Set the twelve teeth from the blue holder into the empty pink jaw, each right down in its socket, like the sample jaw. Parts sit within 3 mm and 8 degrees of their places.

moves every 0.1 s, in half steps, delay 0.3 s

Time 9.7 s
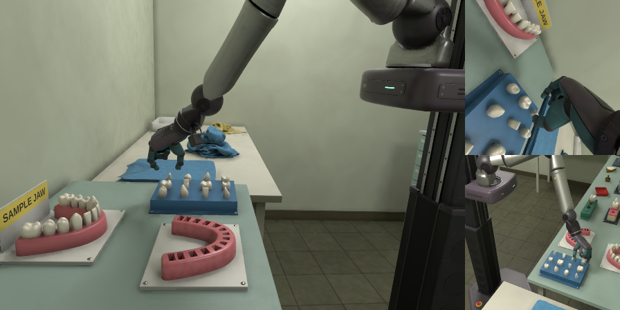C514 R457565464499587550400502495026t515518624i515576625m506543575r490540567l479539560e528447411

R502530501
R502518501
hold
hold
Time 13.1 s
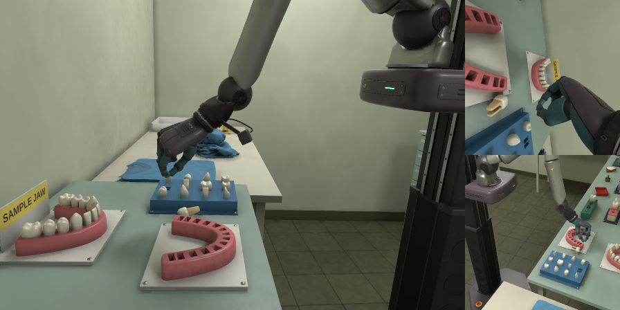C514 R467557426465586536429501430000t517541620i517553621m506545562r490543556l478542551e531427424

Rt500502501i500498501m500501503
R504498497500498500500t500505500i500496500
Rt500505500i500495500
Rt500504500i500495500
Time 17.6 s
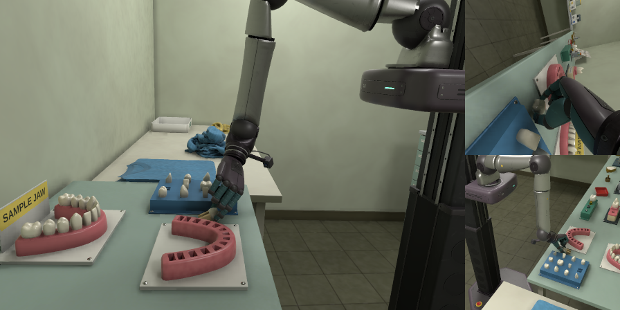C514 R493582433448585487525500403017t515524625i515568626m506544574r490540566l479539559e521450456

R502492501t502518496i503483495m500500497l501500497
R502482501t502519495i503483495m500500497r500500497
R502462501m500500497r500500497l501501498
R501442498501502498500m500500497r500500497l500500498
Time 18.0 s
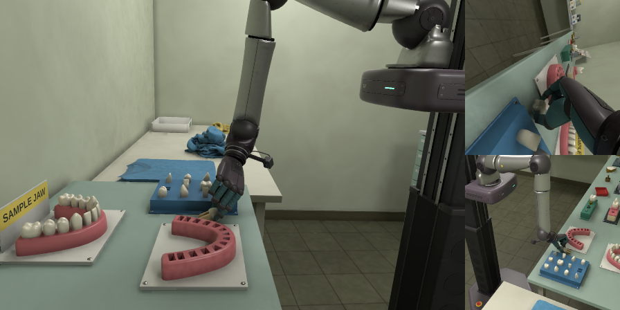C514 R493582433449585487525500403016t515525624i515566625m507544572r490540564l479539557e521450456

R499424497501508494500m500500497r500500497l500500498
R497416494502518488500
R492416489503528481500m500500497r500501497l500501498
R488422485503536477500
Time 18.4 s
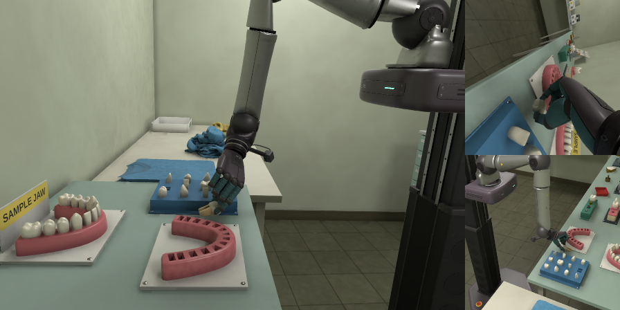C514 R493575433449585488523500403015t515525624i516567625m507544568r490540560l479540555e522443454

R484440483502542474500m500500497l500501498
R484460483501544473500r499501498
R484478483499544472500
R484488483497544471500m500501499r499501499l500501499
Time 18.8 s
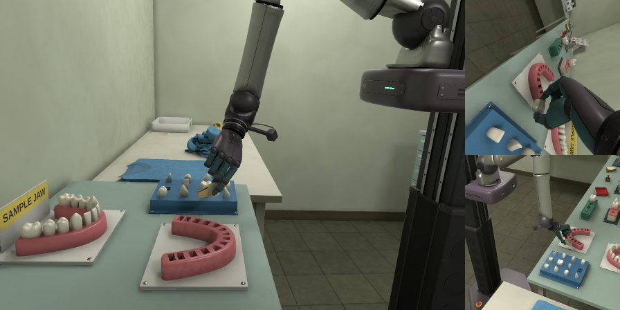C514 R492563431458591497507500400015t515525624i516567625m507544565r491541558l479541552e527429449

R482492484496542473500
R483496484494542472500
R483496484493542474500
R482498486491544475500
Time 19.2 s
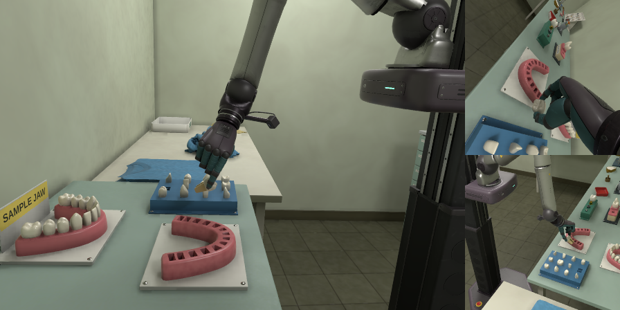C514 R490560429473596505483500401016t515525624i516567625m507545563r490542556l478542551e529426445

R482498486488544476500
R484498487488544476500
R485498490486544475500
R485498490485544476500
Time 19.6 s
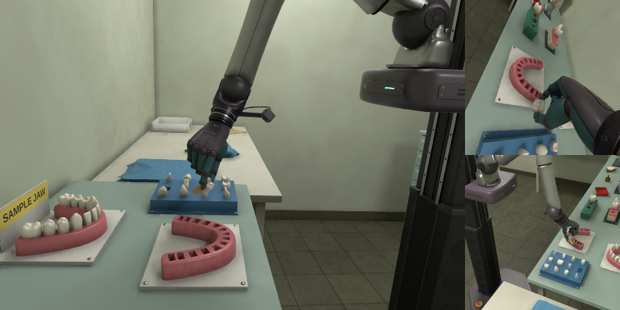C514 R487560426488599505460500408016t515525624i516567625m507545563r490542556l478542551e529426443

R485498490484542478500
R485498490482542479500
R485498490482542479500
R487500491479544480500
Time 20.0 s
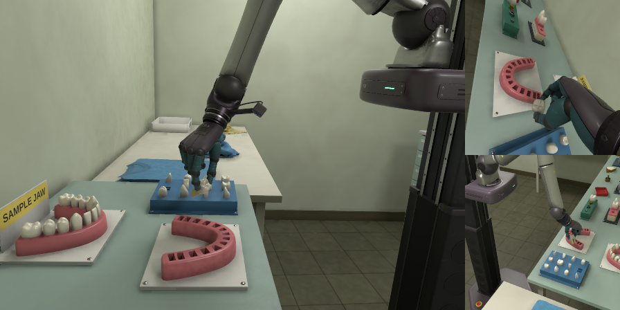C514 R485560424503600497438500422016t515525624i516567625m507545563r490542556l478542551e528427443

R487500491480544483500
R487500491477544483500
R489500492476542485500
R488500493476542485500
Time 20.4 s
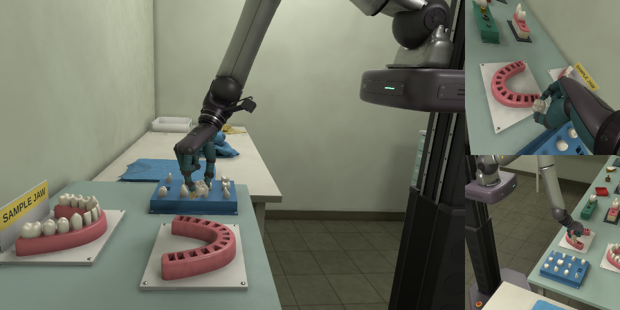C514 R483560422511598486423500436016t515525624i516567625m507545563r490542556l478542551e528428445

R489500492475542487500
R489500492474544489500
R490500493473544491500
R492500494472544492500
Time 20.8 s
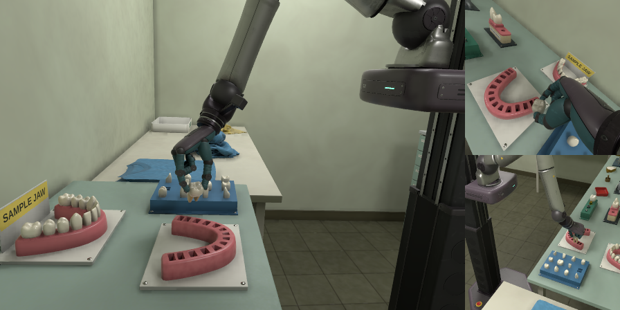C514 R481560420514595471410500456016t515525624i516567625m507545563r490542556l478542551e527430448

R492500494472542492500
R493502492473542495500
R493504492472544497500
R494506490471544499500
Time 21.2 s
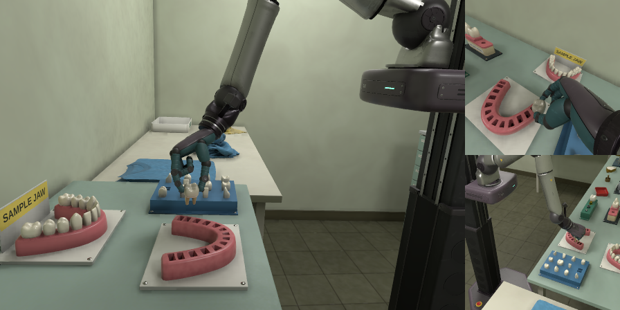C514 R479560418510589455402500478016t515525624i516567625m507545563r490542556l478542551e526432452

R497512494472544501500
R497516496474542502500
R503522499477536501500
R504524502481530501500
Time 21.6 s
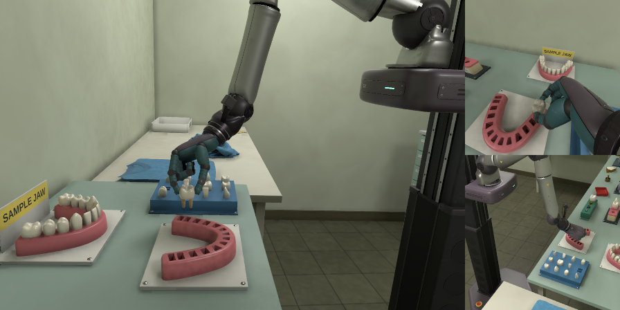C514 R477561416499580441400500501016t515525624i516567625m507545563r490542556l478542551e525436454

R504522502487518502500
R504516502
hold
R502504501
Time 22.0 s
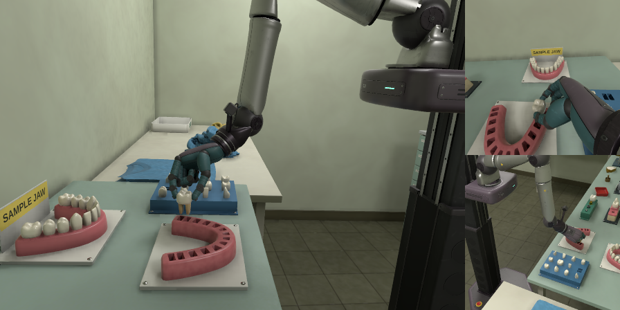C514 R477565415487573433402501519016t515525624i516567625m507545563r490542556l478542551e523442455

hold
hold
hold
hold
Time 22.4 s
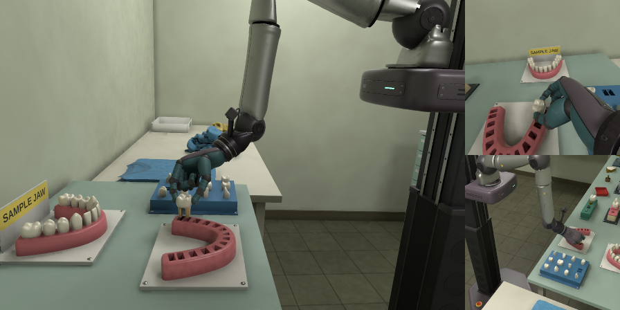C514 R477566415486572433402500520016t515525624i516567625m507545563r490542556l478542551e522444455

R502500501500502500500
R502504501500504500500
R504508502500506500500
R504510502
R502512501
R502514501
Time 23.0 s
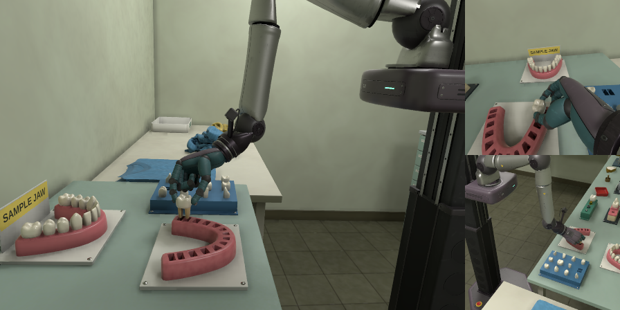C514 R477566415485573433402500521016t515525624i516567625m507545563r490542556l478542551e522445455

R502514501
R502514501
R502514501
R501514503
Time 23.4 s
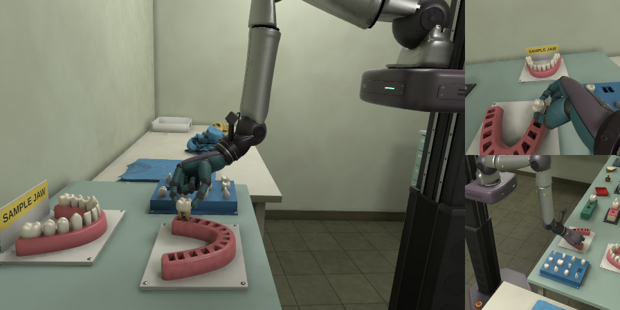C514 R477569415484573433403500523016t515525624i516567625m507545563r490542556l478542551e521447454

R501514503
R502514501
R502514501
R502514501
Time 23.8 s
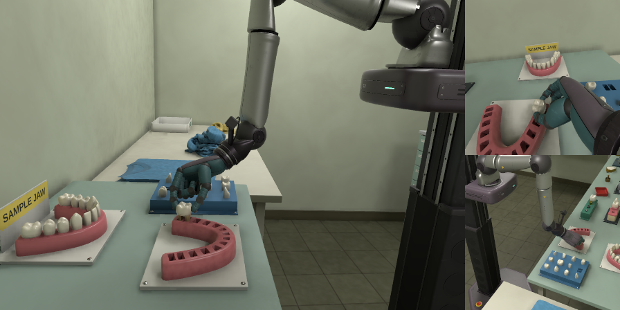C514 R477571415484573433403500523016t515525624i516567625m507545563r490542556l478542551e521449454

R502512501t503517496r500501499
R502510501
hold
hold
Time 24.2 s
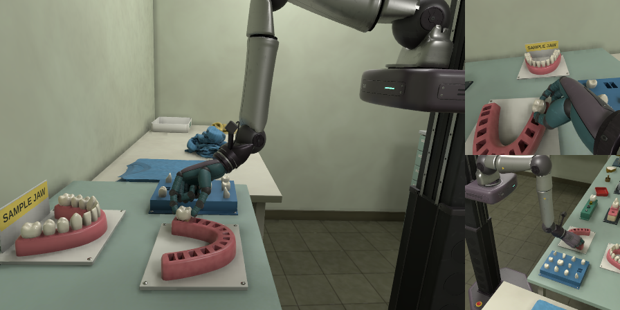C514 R477574415484573433403500523016t515525624i516567625m507545563r490542556l478542551e520452454

hold
R503500499t500516496i501484495
R503496499t500507498i501493498
R503488499t500499500i500501500
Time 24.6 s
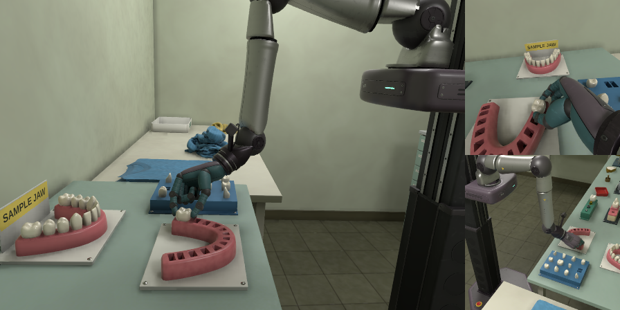C514 R476574416484572433403500523016t517525624i516566625m507545563r490543556l478542551e520452455

R504474500501500498500t501498500i501503500
R508452511510498498500t501496500i501504500
R511434526521496495500t500495500i500506500m500499504r500499502l500499501e520412474
R518438548533492493500t499497500m500500506r500498506l501498505
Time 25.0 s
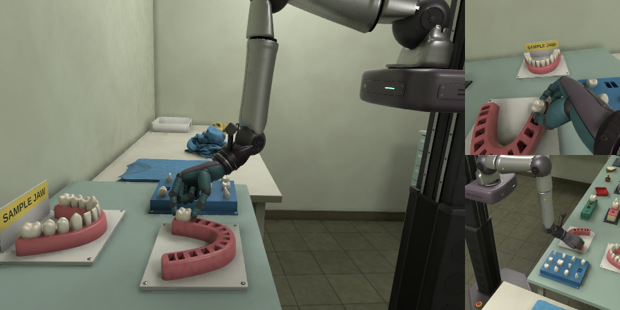C514 R477573415485573433403500523019t516523624i515569625m507545563r490543556l478542551e520451454

R524450567540490492500i499502500m500500506r500499504l500499504
R528468580545490492500t499501500m500500506r500498504l501498504
R531480588548490491500m500499505r500499505l501498503
R531488588548490491500l501499503
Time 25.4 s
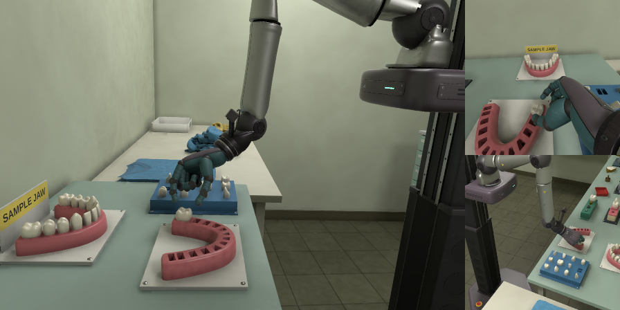C514 R478565420488580441402500520025t516519624i516574625m507544568r490541559l478540554e524437450

R531492586549490492500r500501503
R531496586548488494500m500500501l500500501
R531496586548488494500r500500501l500500501
R533496587550488495500l500500501
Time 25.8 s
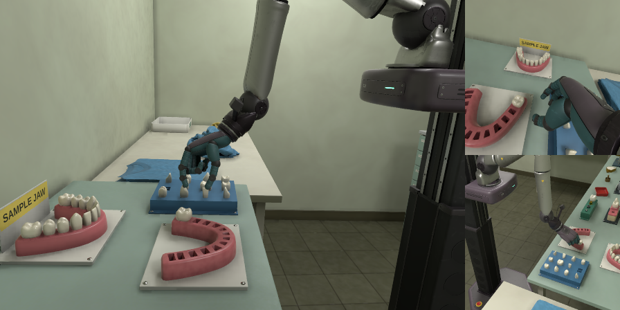C514 R483562436495594466401500514024t516520624i515574625m507543573r490540565l479539558e527429445

R531496586549490496500e507504422
R534498586549490496500e506514415
R534500586549490496500
R533500587548490498500
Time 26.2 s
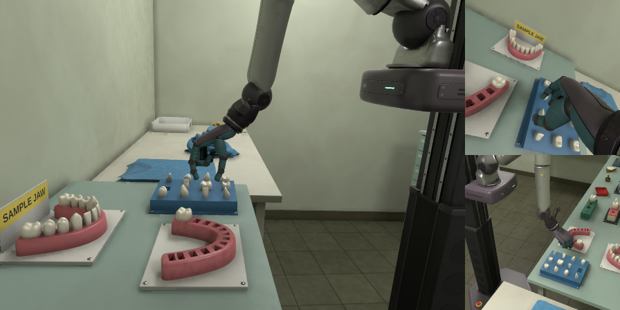C514 R488562449499599488400500509024t515520624i515574625m507543574r490540566l479539559e529427436

R533500587550490499500
R533502587550490499500
R532506585549490501500
R526514570542490502500
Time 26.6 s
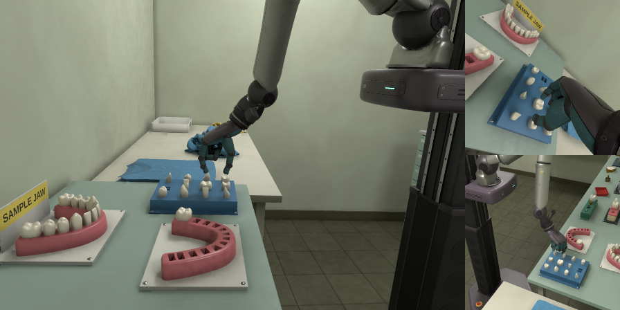C514 R493562463501599514400500503024t515520624i515574625m507543574r490540566l479539559e529431423

R521524554533492502500
R515542532522494500500
R509554518
R505556507
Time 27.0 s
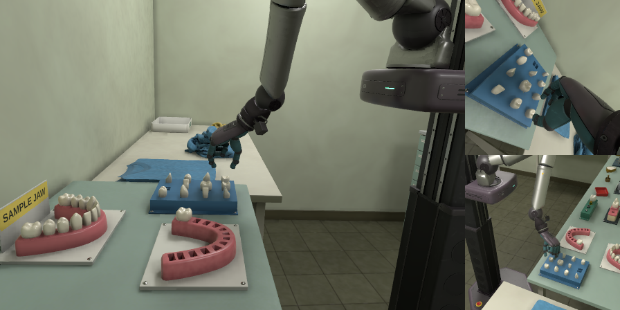C514 R497564476499592538400500498024t515520624i515574625m507543574r490540566l479539559e529443412

R503546504
R502530501
R502518501
hold
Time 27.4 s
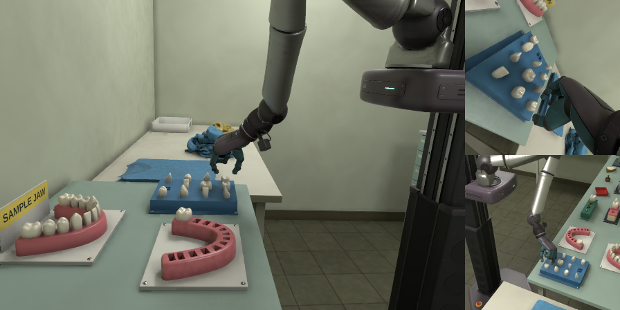C514 R498571480498589545400500496024t515520624i515574625m507543574r490540566l479539559e527454409

hold
hold
hold
R501502503t500505500i500495500
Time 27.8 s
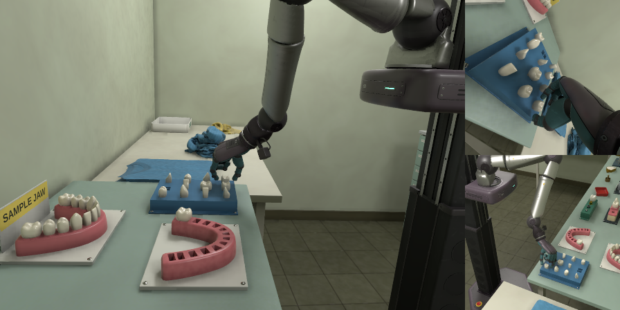C514 R498574479498589545400500496024t515520624i515574625m507543574r490540566l479539559e527456409

R499504502
Rt500505500i500495500
Rt500504500i500495500
Rt499504500i500495500
R504500502t499504500i500495500
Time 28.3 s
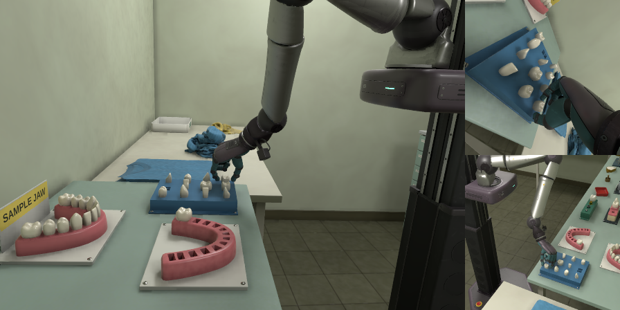C514 R498575480498589545400500496017t516525624i515569625m507543574r490540566l479539559e527457409

Rt499504500i500495500
Rt500503499i500496499
R502492501t501509497i501491497m500500498r500500498l500501499
R502480501t502515495i503485495m500500497r500500497l501500497e505486496
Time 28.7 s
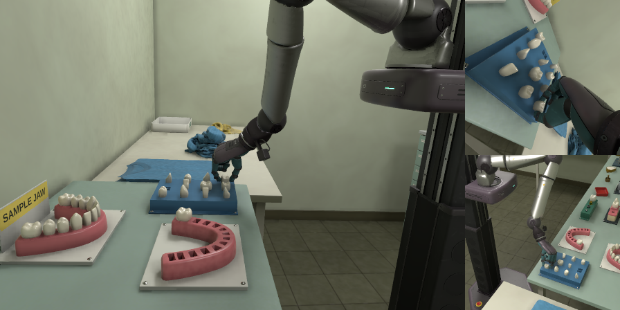C514 R498575480498589545400500496011t515528625i515565626m507543574r490540566l479539559e527457409

R501458503t502517495i503484495m500500497l501501497e508462493
R501440498t502517495m500500497r500500497
R499426484500490500500i502484494m500500497r500500497l501501498
R496422464500478500500m500500497l500500498
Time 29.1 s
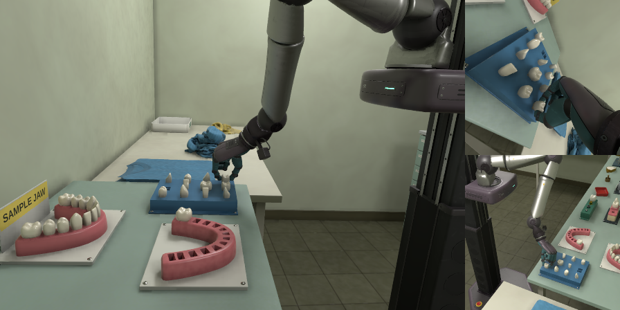C514 R498573479498589545400500496009t515529624i516563625m507544571r490540563l479539557e527455408

R490430434500464500500m500500497r500500497l500500498
R484446406500456500500
R481464386500450500500i502484495m500500497r500501497l500501498
R480478379500448500500
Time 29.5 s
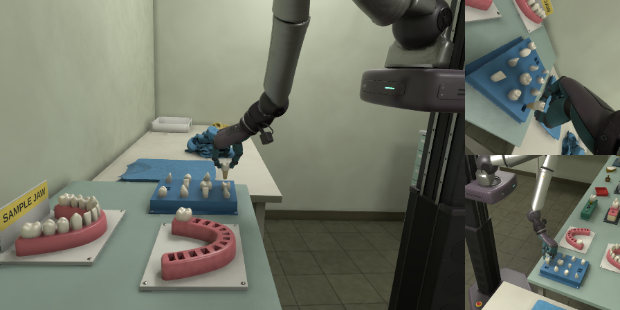C514 R497560473493589545401500484009t515529624i515563625m507544567r490540560l479540554e531443407

R479488376498446499500m500500497l500501498e534482461
R479496376498446499500
R479498376497446501500m500501498r500501499l500501499
R478500378499446502500
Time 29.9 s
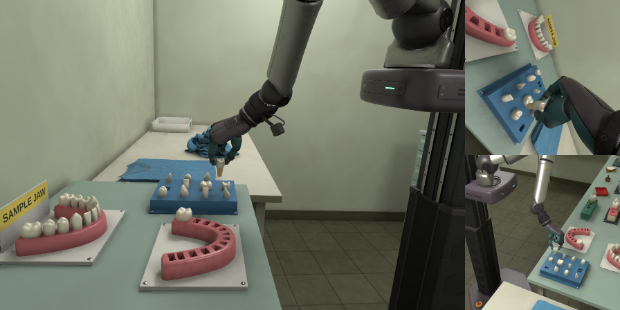C514 R493557456482589542408500460009t515529624i515563625m507544565r490541557l478541552e537437400

R478498378499448502500
R477498380500448500500r499501499
R478500378498448499500e520494479
R478502382498446499500
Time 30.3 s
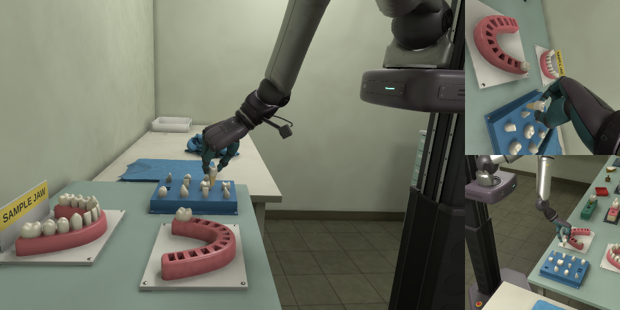C514 R489557437471589535423500436010t515529624i515563625m507545563r490542557l478542551e541436395

R482508400498446499500
R488516428500448500500
R495528459500454500500
R499538484499464502500
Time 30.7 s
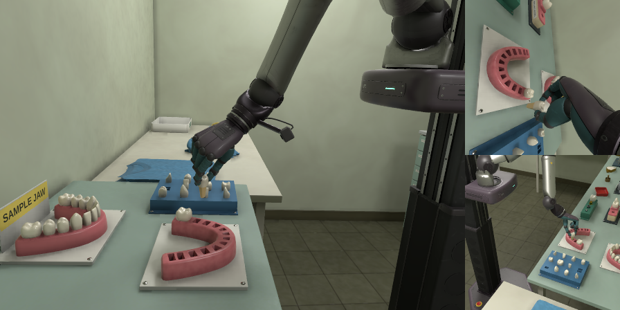C514 R485558416462589523448500415010t515529624i515563625m507545563r490542556l478542551e544435392

R502538496497478501500
R502532501
R502520501498496499500
R501512503
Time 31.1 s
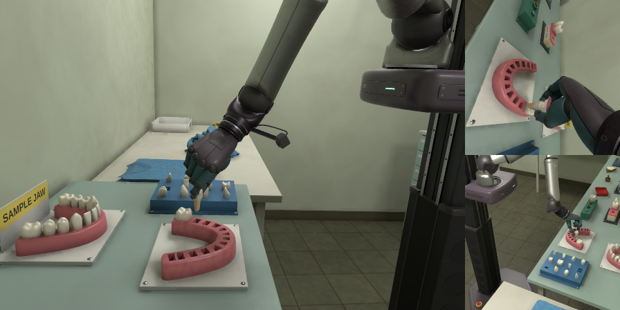C514 R484562412458589516464500407010t515529624i515563625m507545563r490542556l478542551e541440394

hold
hold
hold
hold
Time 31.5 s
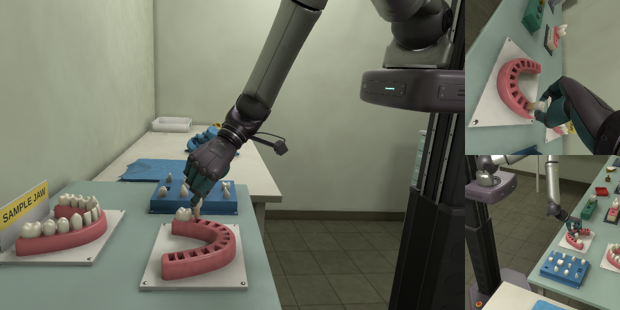C514 R484565412458590515466500406010t515529624i515563625m507545563r490542556l478542551e539443394

R504506502497500501500
R504514502496500503500
R503526504
R503532504496500503500e490538497
R503534504
R504530502
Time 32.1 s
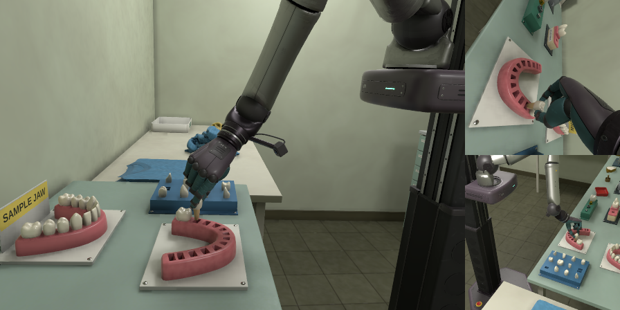C514 R484567412457589514466498406010t515529624i515563625m507545563r490542556l478542551e538445395

R502524501
R504520502
hold
R502506501
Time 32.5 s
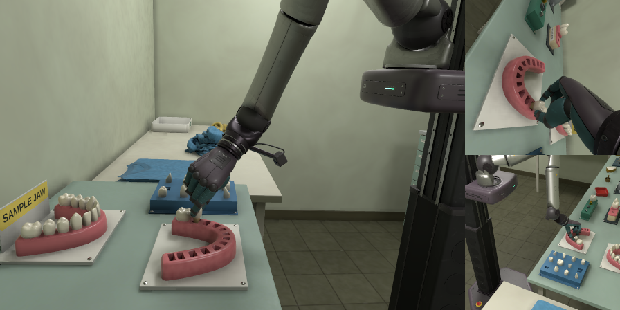C514 R484572412457589513466497406010t515529624i515563625m507545563r490542556l478542551e537450394

hold
hold
R501500503t503513497i502488497r500501500
R501496503t501504499i501496499
